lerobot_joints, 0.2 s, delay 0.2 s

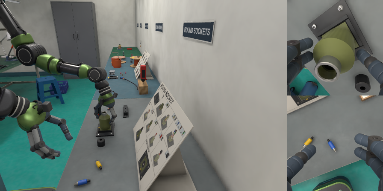R joints 26 -14 113 50 -77 67, 488 -309 192, 55 -11 -82, -30 -95 -7, 58, tips 0 -38 145, 12 37 147, -12 37 147. L joints -17 21 61 13 -56 153, 580 62 70, -16 12 -98, 76 -61 -20, 65, tips 0 42 146, 12 -41 147, -12 -41 147. Torso joints 788. Base. Camera 686 -786 531, 11 92 -37, 99 -12 0
{"right_j1.pos": 26.3, "right_j2.pos": -13.9, "right_j3.pos": 112.7, "right_j4.pos": 49.8, "right_j5.pos": -76.9, "right_j6.pos": 67.2, "right_grip.pos": 46, "right_thumb_x.pos": 0.0, "right_thumb_y.pos": -38.1, "right_thumb_z.pos": 145.1, "right_index_x.pos": 11.5, "right_index_y.pos": 37.2, "right_index_z.pos": 146.7, "right_middle_x.pos": -11.5, "right_middle_y.pos": 37.1, "right_middle_z.pos": 146.7, "left_j1.pos": -16.5, "left_j2.pos": 20.8, "left_j3.pos": 60.5, "left_j4.pos": 13.1, "left_j5.pos": -55.6, "left_j6.pos": 152.9, "left_grip.pos": 52, "left_thumb_x.pos": 0.0, "left_thumb_y.pos": 41.8, "left_thumb_z.pos": 145.6, "left_index_x.pos": 11.5, "left_index_y.pos": -40.8, "left_index_z.pos": 146.6, "left_middle_x.pos": -11.5, "left_middle_y.pos": -40.8, "left_middle_z.pos": 146.7, "t1.pos": 788.2, "forward.pos": 0.0, "left.pos": 0.0, "turn_left.pos": 0.0}

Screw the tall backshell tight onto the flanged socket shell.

{"right_j1.pos": 26.3, "right_j2.pos": -13.8, "right_j3.pos": 112.7, "right_j4.pos": 49.8, "right_j5.pos": -76.9, "right_j6.pos": 67.2, "right_grip.pos": 46, "right_thumb_x.pos": 0.0, "right_thumb_y.pos": -37.8, "right_thumb_z.pos": 145.1, "right_index_x.pos": 11.5, "right_index_y.pos": 37.6, "right_index_z.pos": 146.7, "right_middle_x.pos": -11.5, "right_middle_y.pos": 37.5, "right_middle_z.pos": 146.8, "left_j1.pos": -17.2, "left_j2.pos": 20.2, "left_j3.pos": 61.3, "left_j4.pos": 5.8, "left_j5.pos": -53.2, "left_j6.pos": 168.6, "left_grip.pos": 52, "left_thumb_x.pos": 0.0, "left_thumb_y.pos": 41.7, "left_thumb_z.pos": 145.7, "left_index_x.pos": 11.5, "left_index_y.pos": -41.6, "left_index_z.pos": 146.6, "left_middle_x.pos": -11.5, "left_middle_y.pos": -40.8, "left_middle_z.pos": 146.7, "t1.pos": 788.2, "forward.pos": 0.1, "left.pos": 0.1, "turn_left.pos": 0.0}
